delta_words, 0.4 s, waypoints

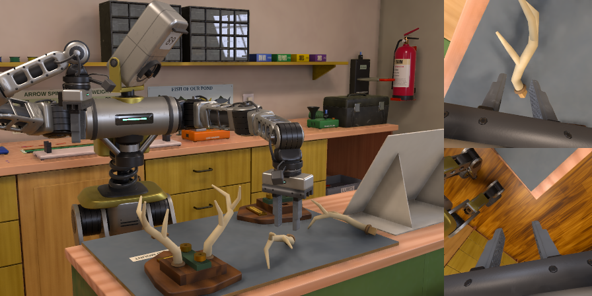R -366 184 1240, -3 100 0, 4 1 -100, 44. L 153 374 1116, 2 100 3, -81 0 58, 37. Base. Camera 456, 0 17 99, 100 0 0

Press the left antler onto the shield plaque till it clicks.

R right 0 L right 2 down 14 away 1 tipaway 0 B500500500
